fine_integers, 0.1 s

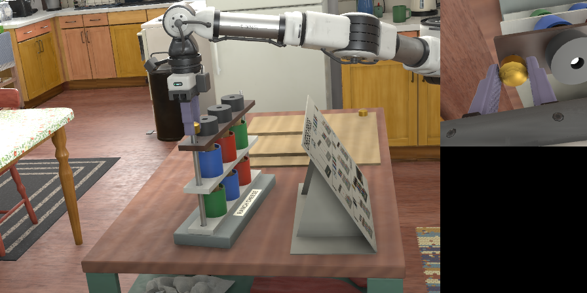R 801 355 1132, 0 0 -100, -7 -100 0, 31. Base. Camera 457 1574 1501, 22 -92 -31, -98 -20 -10
80102,35544,113179,31369,-1068,67,3115,0,0,0

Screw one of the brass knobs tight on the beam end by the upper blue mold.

80090,35522,113192,31358,-1098,61,2727,1,-9,0
